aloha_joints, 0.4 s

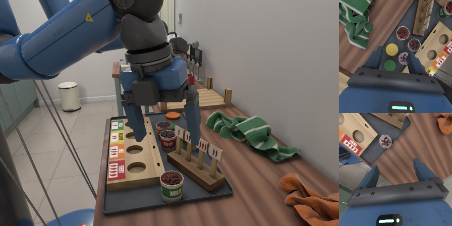R joints 33 2 113 8 -108 92, 412 -400 209, 17 4 -98, 84 -53 12, 94. L joints -24 11 88 16 -77 138, 520 -47 156, 22 -40 -89, -90 -43 -4, 68. Torso joints 845. Base. Camera 345 -754 400, 19 90 -39, 98 -21 -1
[-0.419, 0.199, 1.532, 0.283, -1.351, 2.412, 0.72, 0.584, 0.030, 1.979, 0.138, -1.883, 1.599, 1.00, 0.845, 0.000, 0.000, 0.000]

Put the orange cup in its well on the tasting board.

[-0.443, 0.008, 1.526, 0.397, -0.982, 2.465, 0.72, 0.584, 0.031, 1.977, 0.138, -1.882, 1.599, 1.00, 0.845, 0.000, 0.000, 0.000]
